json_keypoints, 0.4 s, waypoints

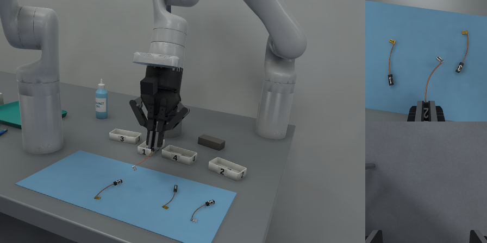R 486 -569 221, 0 0 -100, 0 -100 0, 85. L 265 -97 95, 24 -16 -96, -54 -84 0, 5. Camera 867 -252 344, -89 32 -32, 31 95 7
{"right": {"points": [486.3, -568.9, 341.3, 486.3, -516.2, 221.3, 486.3, -621.5, 221.3]}, "left": {"points": [235.8, -77.7, 209.9, 258.4, -107.0, 95.1, 271.8, -86.3, 95.1]}}

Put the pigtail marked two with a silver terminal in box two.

{"right": {"points": [486.2, -568.8, 341.3, 486.3, -516.2, 221.3, 486.2, -621.5, 221.3]}, "left": {"points": [259.7, -22.6, 220.0, 265.1, -49.6, 102.8, 281.9, -38.8, 102.7]}}
